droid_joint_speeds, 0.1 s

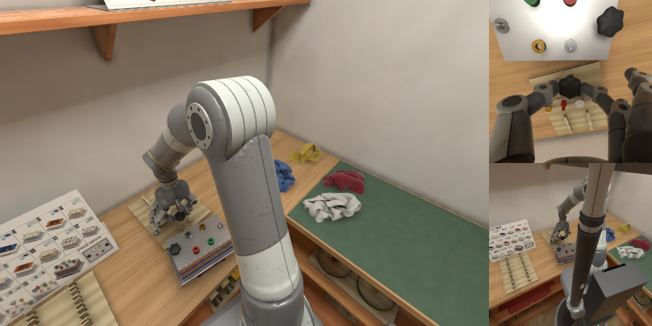R joints 12 21 20 115 -22 51 -87, 536 48 1047, 1 2 -100, 7 100 2, 31, tips 0 -29 175, 30 95 176, 0 25 177, -30 96 176. Torso joints 842. Base. Head -35 41. Camera 9 109 1719, 62 -43 -66, -57 -82 0

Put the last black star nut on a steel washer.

[0.46, -0.47, 0.13, 0.34, 0.08, 0.12, -1.18, 0.89, 0.000, 0.000, 0.000, 0.000, 0.000, 0.000, 0.000, 0.000, 0.000, 0.000, 0.000, 0.000, 0.000, 0.000, 0.000, 0.00, 0.00, 0.00]
